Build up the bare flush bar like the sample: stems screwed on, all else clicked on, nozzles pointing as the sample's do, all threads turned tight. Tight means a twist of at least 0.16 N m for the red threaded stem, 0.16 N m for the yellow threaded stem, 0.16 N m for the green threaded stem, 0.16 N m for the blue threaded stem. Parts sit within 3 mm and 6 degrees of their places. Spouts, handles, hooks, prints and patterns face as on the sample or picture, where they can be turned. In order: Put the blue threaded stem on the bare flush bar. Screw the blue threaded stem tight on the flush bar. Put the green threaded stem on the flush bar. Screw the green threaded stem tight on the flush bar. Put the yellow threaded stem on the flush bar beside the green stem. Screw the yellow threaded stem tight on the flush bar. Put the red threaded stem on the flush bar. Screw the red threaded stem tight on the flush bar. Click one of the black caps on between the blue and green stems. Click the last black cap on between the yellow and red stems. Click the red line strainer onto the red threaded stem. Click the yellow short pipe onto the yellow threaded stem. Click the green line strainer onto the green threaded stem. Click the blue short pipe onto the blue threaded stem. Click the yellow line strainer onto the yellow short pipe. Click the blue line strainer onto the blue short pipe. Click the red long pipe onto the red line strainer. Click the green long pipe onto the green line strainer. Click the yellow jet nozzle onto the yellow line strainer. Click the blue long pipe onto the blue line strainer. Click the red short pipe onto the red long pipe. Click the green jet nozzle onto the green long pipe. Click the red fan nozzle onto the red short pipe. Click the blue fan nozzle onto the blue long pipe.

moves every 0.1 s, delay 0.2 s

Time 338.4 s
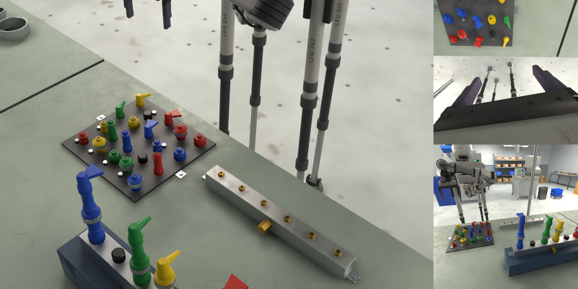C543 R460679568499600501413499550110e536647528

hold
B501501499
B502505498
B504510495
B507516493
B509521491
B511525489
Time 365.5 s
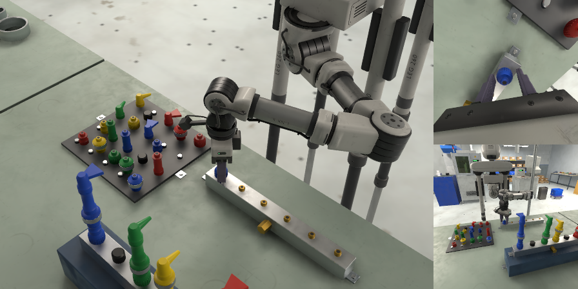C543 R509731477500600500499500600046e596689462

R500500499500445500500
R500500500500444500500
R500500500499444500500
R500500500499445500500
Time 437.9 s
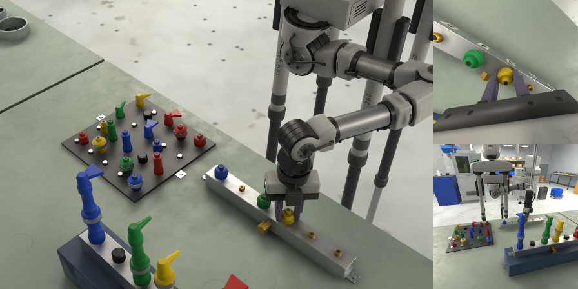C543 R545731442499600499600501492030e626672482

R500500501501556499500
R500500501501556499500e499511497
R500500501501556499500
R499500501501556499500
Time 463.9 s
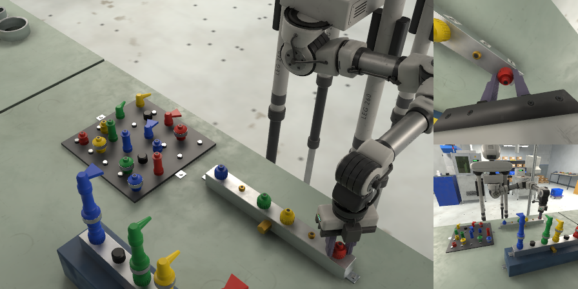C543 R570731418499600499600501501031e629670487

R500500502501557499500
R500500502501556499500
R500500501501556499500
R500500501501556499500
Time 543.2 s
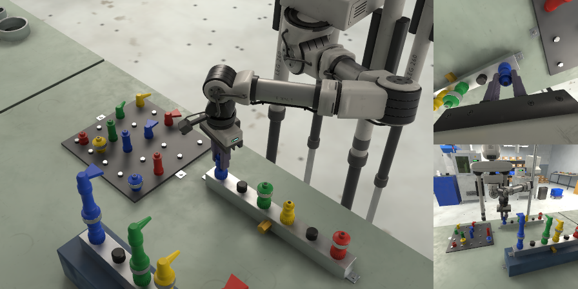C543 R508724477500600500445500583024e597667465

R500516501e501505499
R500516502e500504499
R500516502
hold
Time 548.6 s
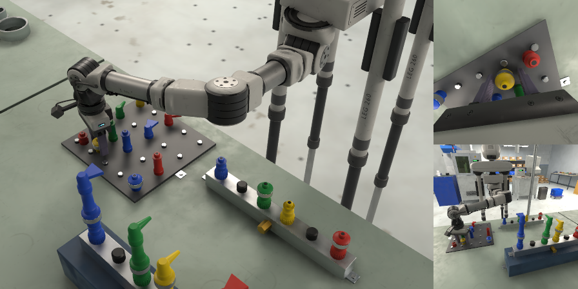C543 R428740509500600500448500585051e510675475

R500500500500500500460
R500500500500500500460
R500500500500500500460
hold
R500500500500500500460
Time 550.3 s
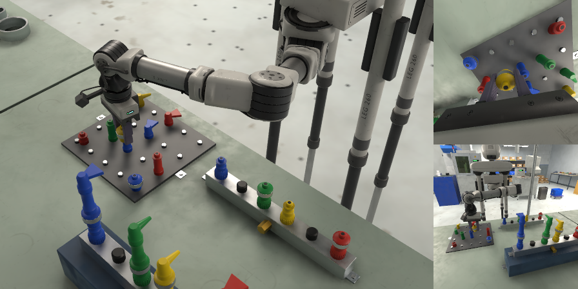C543 R450720496500600500441500581034e532664466

R546487473500496499500e550491494
R546488473501496499500
R546488473501496499500
R546488473500496499500
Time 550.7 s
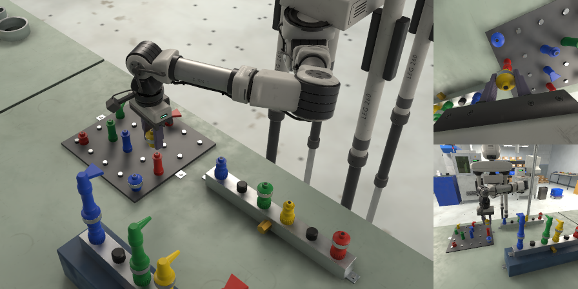C543 R470714485499600500437500577034e554660461

R546488473500496500500
R546488473500496500500
R546488473500496499500
R546488474500496499500
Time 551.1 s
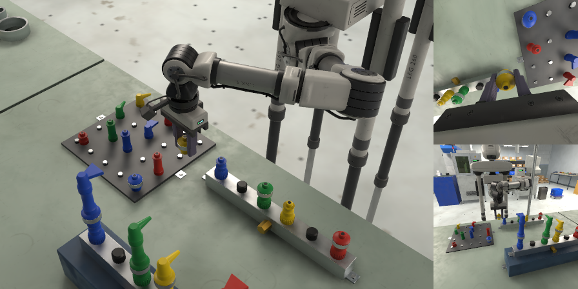C543 R490709473499600500432499573034e576660462

R546488474500496499500
R546488473500496500500
R546489473500496500500e539502518
R547490473500496499500e536501519
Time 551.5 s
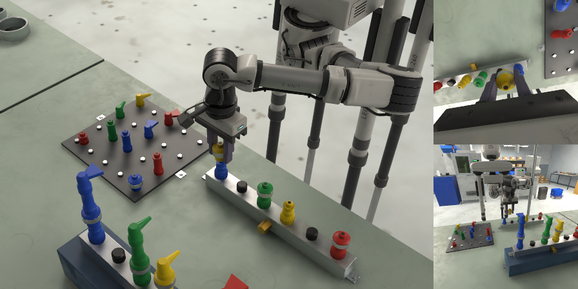C543 R510703462500600500428500569034e596661466

R546490473500496499500
R546493473500496500500
R546497473500496500500e528498522
R539503477500496499500e523490522
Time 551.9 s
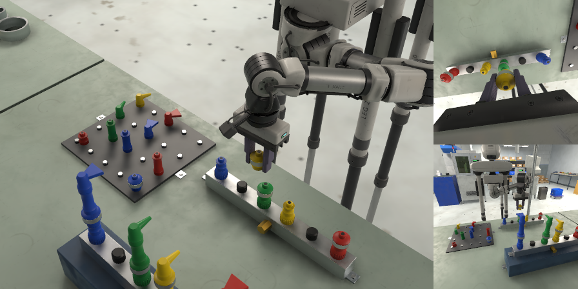C543 R530699451500600500424500565034e612662474

R526508485500497499500e515494515
R514509492
hold
R501501499
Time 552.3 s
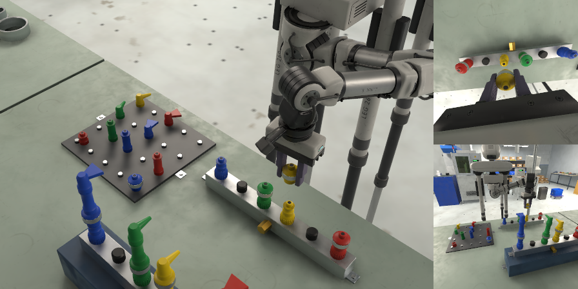C543 R545701442500600500421500561034e622661482

hold
hold
R499509501
R499519502
R499527501
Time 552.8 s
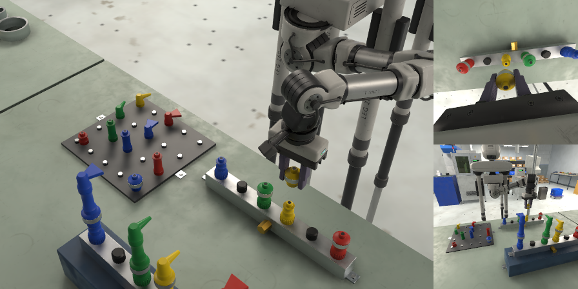C543 R546702442500600500421500561034e623662483

R499529500
R500525500
R500518500
R500513500
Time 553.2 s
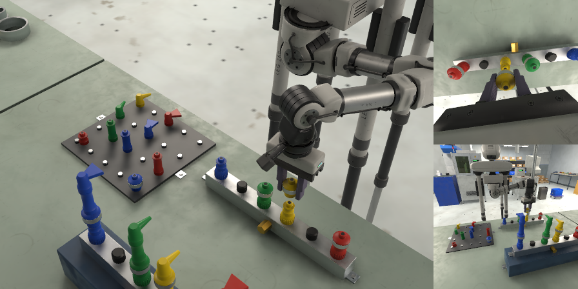C543 R545712442500600500421500561034e624667482

R500510501
R500509500
R500511501
R500513501
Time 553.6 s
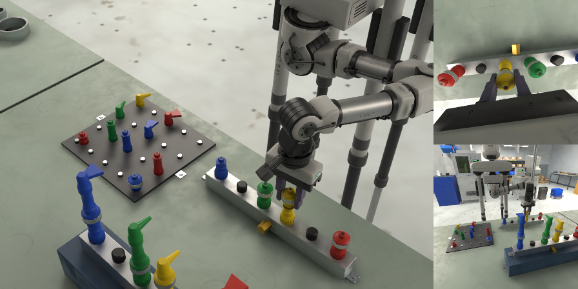C543 R545718442500600500421500561034e625670482

R500517501
R500517501
hold
hold
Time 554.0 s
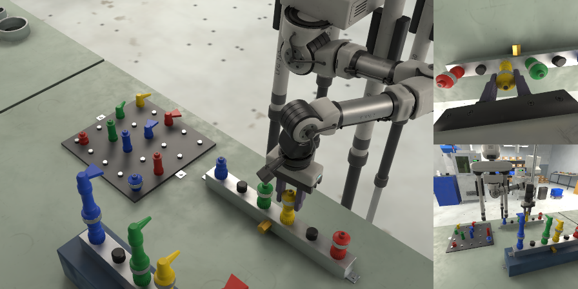C543 R545719442499600499421500561034e625671482

R500512502
R500507502
R500502502
R500498502
R500497502
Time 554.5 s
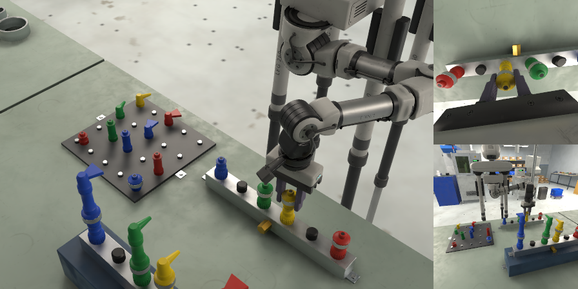C543 R545719442499600499421500561034e625671482

hold
hold
R500497502500500500517
hold
R500497502501500499500
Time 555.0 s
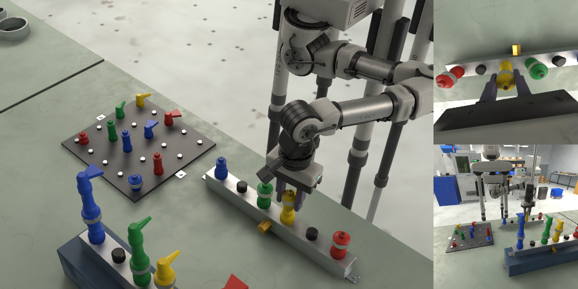C543 R545719442500600500421500561034e625671482

hold
hold
hold
R500494500
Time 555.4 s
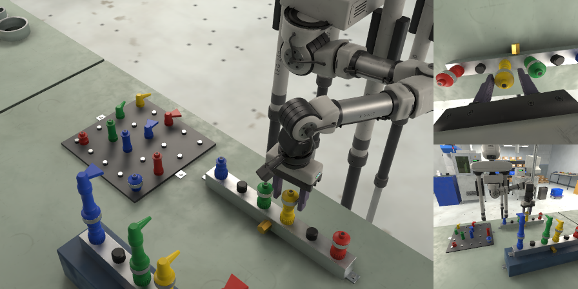C543 R545718442500600500421500561051e625670482

R500484500
R499474500
R497467501500501500500
R488470504500502500500
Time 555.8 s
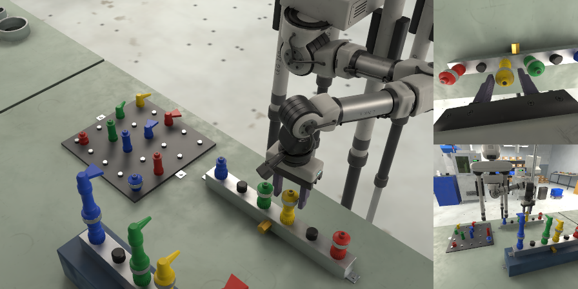C543 R545717442500600500421500561051e625669482

R475480509500503500500
R462491514500504500500
R453500517500505500500e470490481
R449507518500506500500e465492479
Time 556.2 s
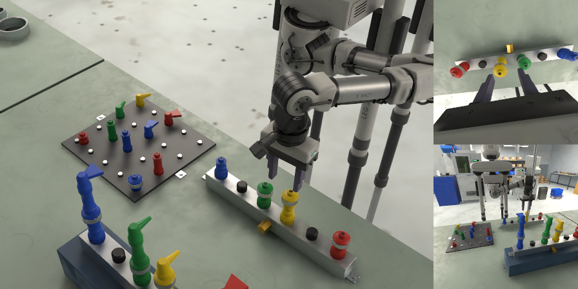C543 R540704444500600500422500563051e620663480

R448511519500506500500e462496478
R448514519500506500500
R449515519500506501500
R450516519500505501500
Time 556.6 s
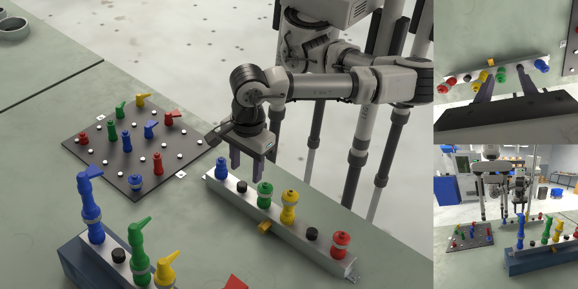C543 R522705451500600500427500568051e605660471

R450516518500505500500
R449516518499506500500
R450516519500506501500
R450516519500506501500
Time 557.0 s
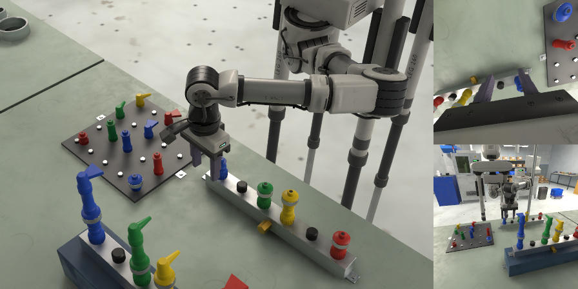C543 R497712460501600500434500575051e586661463

R450517518500506501500
R451518518500506501500
R452519518500505500500
R459518515499505500500
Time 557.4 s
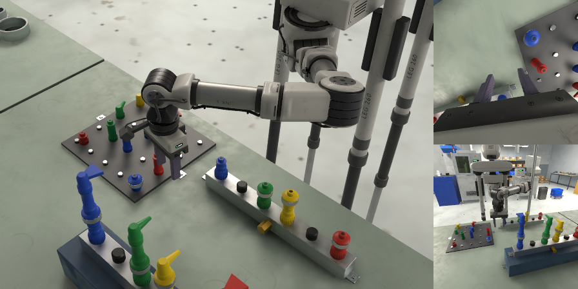C543 R475719468500600500441500581051e564664459

R470516511499504501500
R483511506500502501500
R493504502
hold
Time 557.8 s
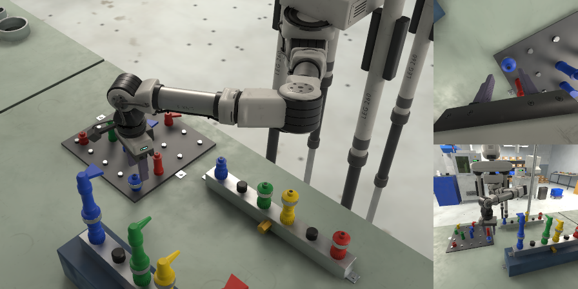C543 R457727474501600500447500585051e546668460

hold
R500508500
R499517500
R500524501e499507499
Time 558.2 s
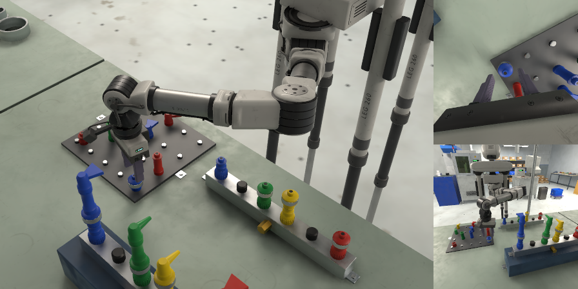C543 R456728475500600500447500585051e544669460

R500524500
R500518500
R500511500
R501506500
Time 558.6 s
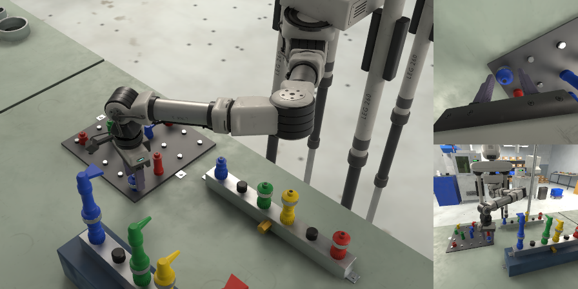C543 R455737475500600500447500585051e544672460

hold
R500500500
R499499500500500500460
R500499500500500500460
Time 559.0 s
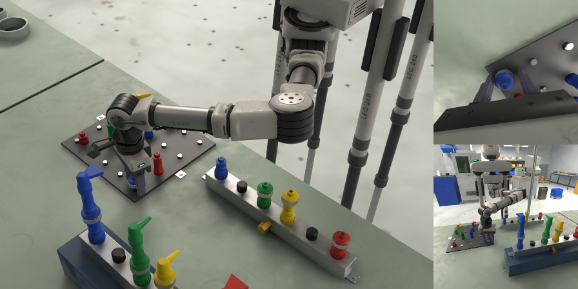C543 R456740475500600500447500585051e544673460

R500500500500500500460
R500500500500500500460
hold
hold
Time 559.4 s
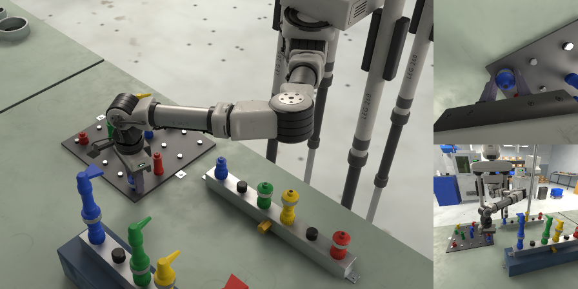C543 R455740475500600500447500585034e544673460

R500499500
R500490500
R502478500
R512466500
R523459501500499500500
R535460501
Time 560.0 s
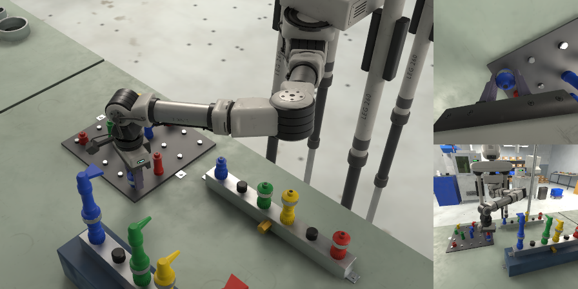C543 R456736475500600500447500585034e544671460

R542465502
R546469502501499499500
R548472502501498499500
R550474501
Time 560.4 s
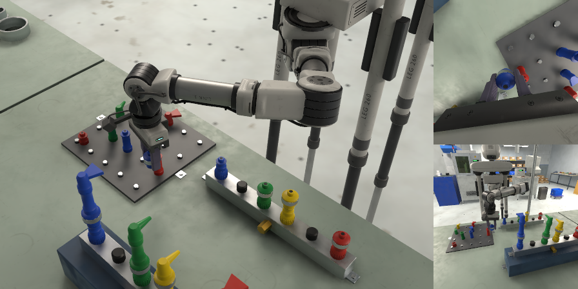C543 R467721475499600499446500584034e558662460

R551476501
R551478502500499500500
R548480502
R539487501501499499500
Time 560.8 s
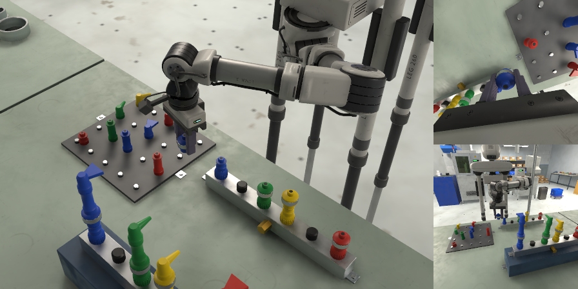C543 R488709476500600500445500583034e579657463

R528495501
R514499501
hold
hold
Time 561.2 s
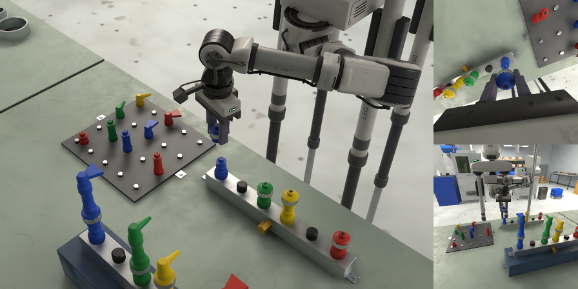C543 R506702477500600500444500583034e596657468

hold
hold
R500509500
R500518501
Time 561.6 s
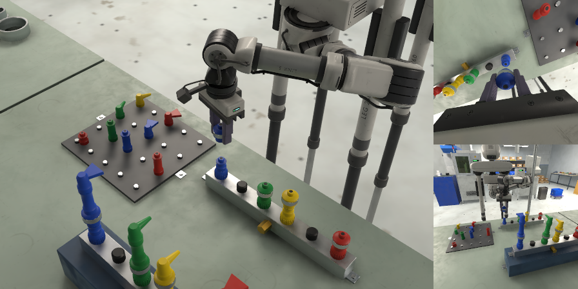C543 R508702477500600500444500583034e597657468

R500527502
R499530501
R500525500
R500518500
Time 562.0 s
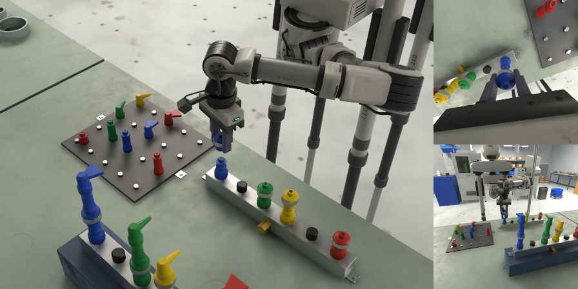C543 R508710477500600500444500583034e597660467

R500513500
R500510500e501501500
R500509501
R499511501
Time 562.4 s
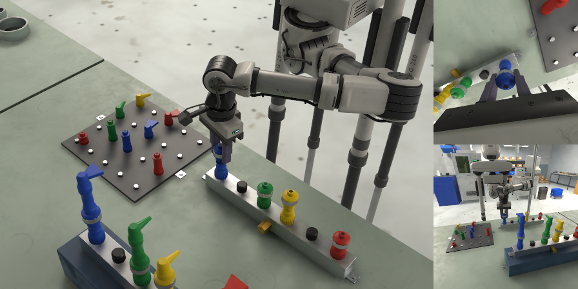C543 R508718477500600500444500583034e597665466

R499513501
R499517501
R499518501
hold
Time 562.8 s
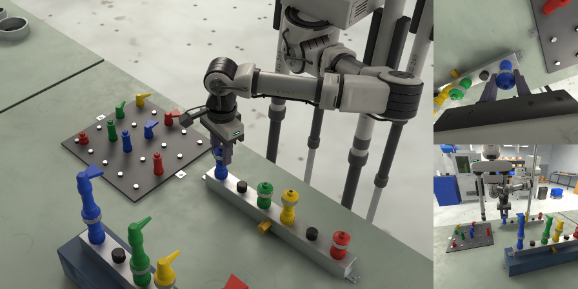C543 R508719477500600499443501582034e597664466

hold
R500512502
R500506502
R500502502
R500498502
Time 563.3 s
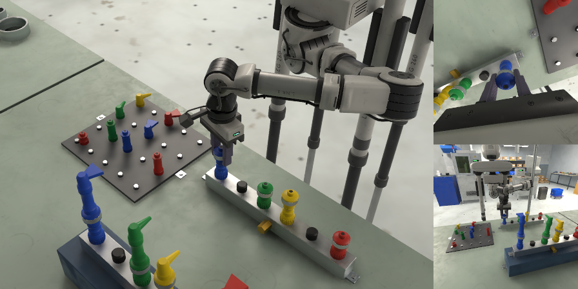C543 R509719477500600499443500582034e597665466

R500497502
hold
hold
R500497502500500500517
hold
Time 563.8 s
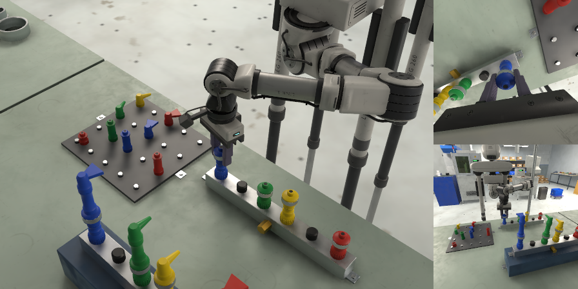C543 R509719477500600500444500583034e598665466

hold
hold
R500497501
hold
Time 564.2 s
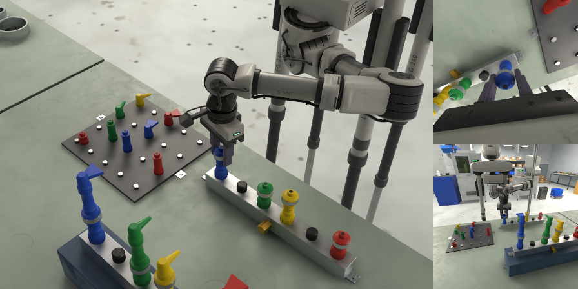C543 R509719477500600500444500583045e598665466

R500495499
R500485500
R499473500
R496464501
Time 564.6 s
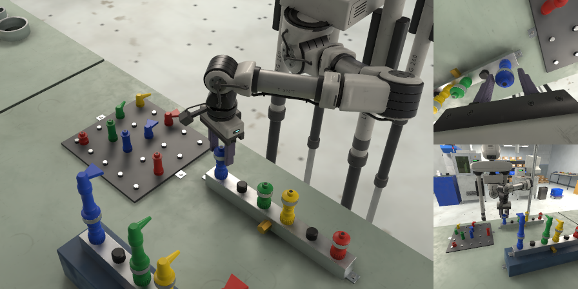C543 R509717477500600500444500583051e598664466

R488465503
R477475506
R466492509500500500490e465486494
R458509512
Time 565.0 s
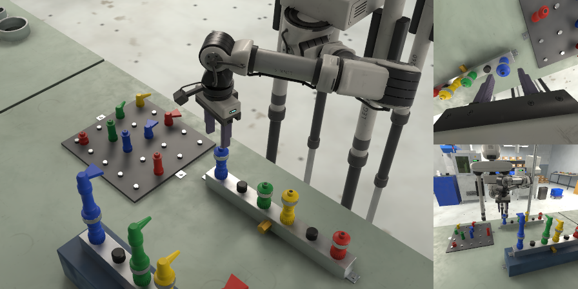C543 R505703478500600500444500583051e595658467

R455521512
R455528512
R456531512
R458532512
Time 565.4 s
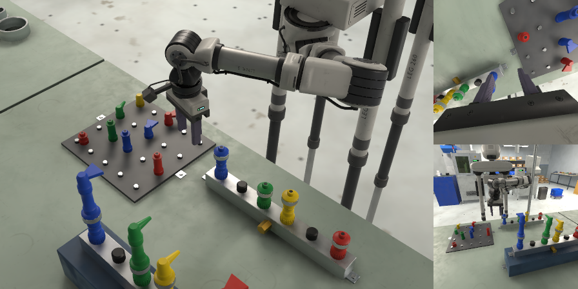C543 R487707483500600500444500583051e577654463

R465530510
R476525507
R487516503
R495507501
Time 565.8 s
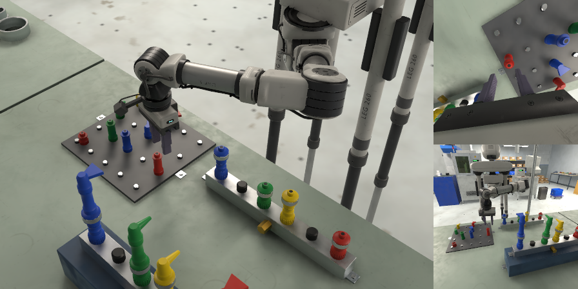C543 R471720488500600500444500583041e558659461

hold
hold
hold
hold
hold
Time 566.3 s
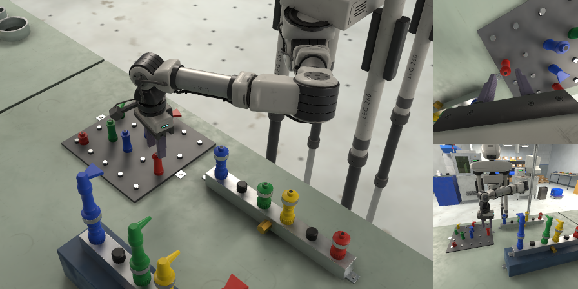C543 R469723488500600500443500582041e554661461

R500507500
R499515500
R499523501
R500528501
R500528501e497509498
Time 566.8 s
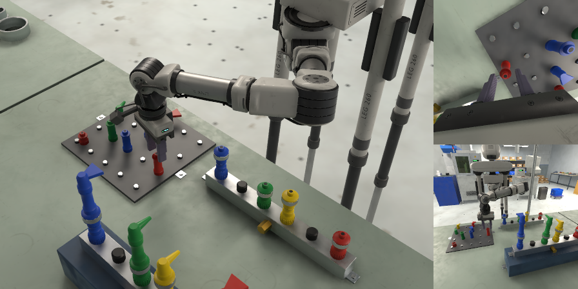C543 R469726488500600500443500582041e554663460

R500525500
R500518500
R500511500
hold
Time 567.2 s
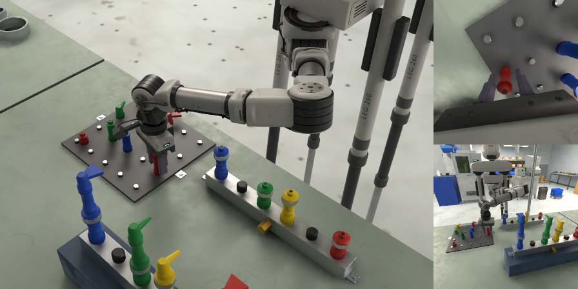C543 R468738488500600500443500582041e553667459

R500501500
R500500500500500500460
hold
hold
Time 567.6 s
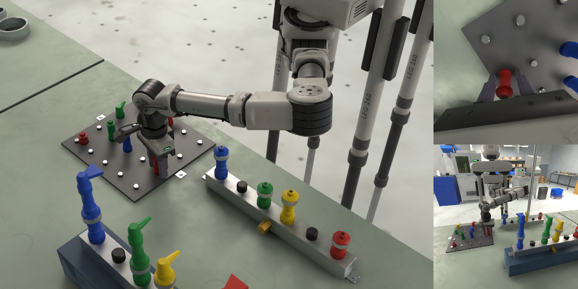C543 R468740488500600500443500582041e552668459

hold
hold
hold
R500498500
R500490500
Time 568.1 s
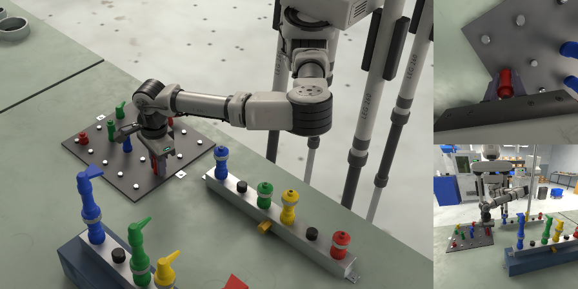C543 R468740488500600500443500582024e552668459

R502480499500499500500
R510472493500496500500
R519469487500494500500
R529471479500493500500
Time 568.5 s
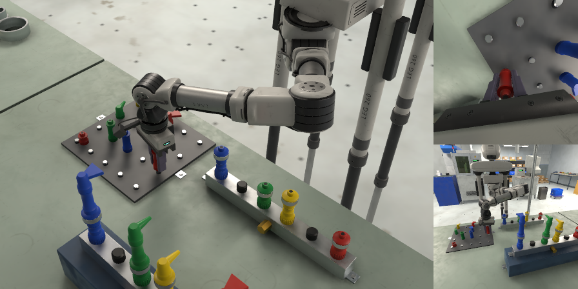C543 R469734488500600500442500582024e553666459

R536475475500492500500
R541479472500492499500
R542482471500492499500
R543484470500492499500
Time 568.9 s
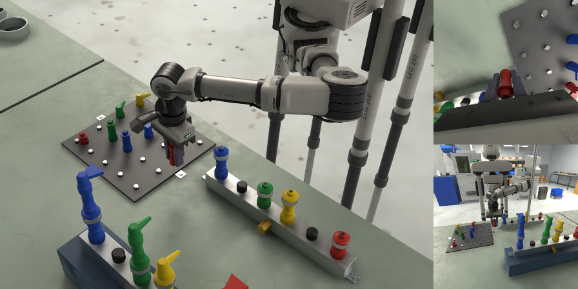C543 R482722479499600500434500575024e568660460

R543486470500492500500
R543487470500492500500
R543487470500492499500
R543488470500492499500
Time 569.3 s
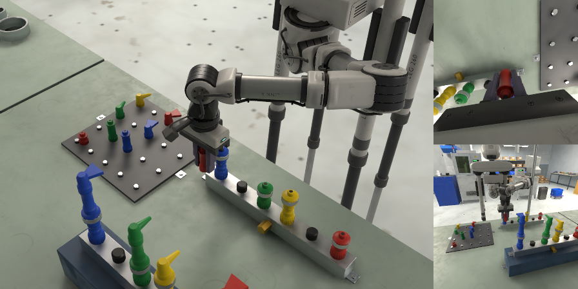C543 R499716468499600500426500568024e589658465

R543488470500492500500
R543488470500491500500
R544488470500491499500e529497519
R544488470500492499500e526497519
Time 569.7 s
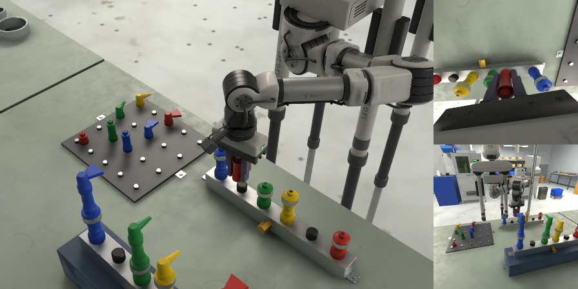C543 R517711455500600500419500558024e606659472

R543488470500492500500e522499517
R543488470500492500500
R543488470500492499500
R543489469500492499500
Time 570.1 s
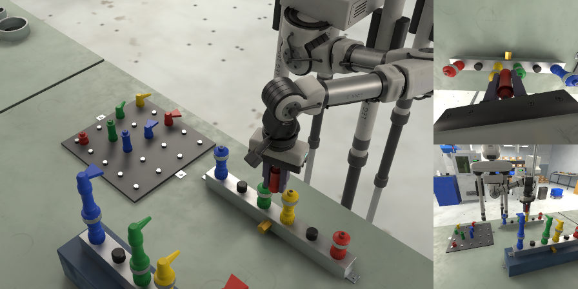C543 R536706442500600500412499547024e617659480

R543490469500492500500
R543491470499492500500
R541492472499492499500
R532496478500494499500
